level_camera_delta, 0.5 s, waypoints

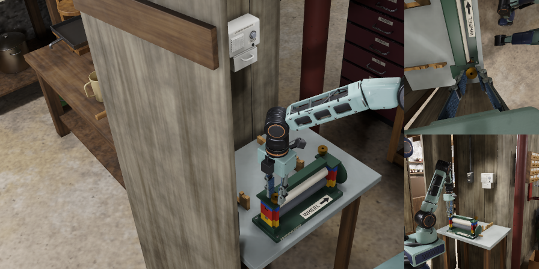R 129 1165 1049, 0 100 0, 70 0 -72, 29. Base. Camera 2114, -5 65 75, 100 8 0

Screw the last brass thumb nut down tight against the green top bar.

R500500499500574501471 B500500500
